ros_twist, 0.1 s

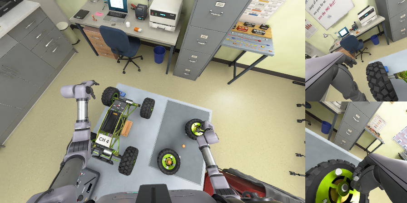R 319 -439 857, 0 0 -100, 85 -53 0, 9, tips 15 36 124, 22 59 125, 5 61 124, -12 43 56, -28 40 51. L 592 424 1073, 0 0 -100, -100 0 0, 96, tips 15 12 123, 26 -105 124, 5 -106 125, -16 -106 122, -40 -102 103. Base. Camera 216 -2 1773, 36 -1 -93, -4 -100 0

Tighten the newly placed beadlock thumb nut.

right_twist: {linear: {x: 0.000, y: 0.000, z: 0.000}, angular: {x: 0.01, y: -0.01, z: -0.91}}
right_gripper: {position: 0.000}
right_thumb: {thumb_x: 0.000, thumb_y: 0.000, thumb_z: 0.000}
right_index: {index_x: 0.000, index_y: 0.000, index_z: 0.000}
right_middle: {middle_x: 0.000, middle_y: 0.000, middle_z: 0.000}
right_ring: {ring_x: 0.000, ring_y: 0.000, ring_z: 0.000}
right_little: {little_x: 0.000, little_y: 0.000, little_z: 0.000}
left_twist: {linear: {x: 0.000, y: 0.000, z: 0.000}, angular: {x: 0.00, y: 0.00, z: 0.00}}
left_gripper: {position: 0.096}
left_thumb: {thumb_x: 0.000, thumb_y: 0.000, thumb_z: 0.000}
left_index: {index_x: 0.000, index_y: 0.000, index_z: 0.000}
left_middle: {middle_x: 0.000, middle_y: 0.000, middle_z: 0.000}
left_ring: {ring_x: 0.000, ring_y: 0.000, ring_z: 0.000}
left_little: {little_x: 0.000, little_y: 0.000, little_z: 0.000}
cmd_vel: {linear: {x: 0.000, y: 0.000}, angular: {z: 0.00}}
